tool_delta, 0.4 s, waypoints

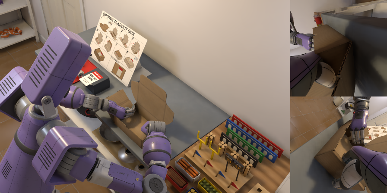R 59 1247 998, 36 91 18, -63 10 77, 34, tips 16 30 125, 21 80 126, 4 78 126, -13 73 122. L -56 1230 1170, 69 37 62, -64 -10 77, 0, tips 17 -42 124, 24 -55 126, 4 -53 125, -12 -51 122. Base. Camera 1272, 1 69 72, 100 -1 0

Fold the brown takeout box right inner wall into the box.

R500498502496490502494t499505500i500498500m500500500r500500500 L507502506499499501501t500470485i496518492m501511494r500503499 B500500500
